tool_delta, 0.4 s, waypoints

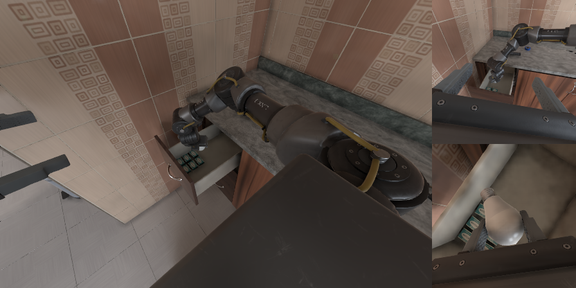R -86 670 561, 13 88 46, 99 -10 -9, 57. L -286 195 176, 59 26 76, 74 20 -64, 110. Camera 1414, 0 76 65, 100 0 0

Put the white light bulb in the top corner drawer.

R488525595501500500494 L500500499
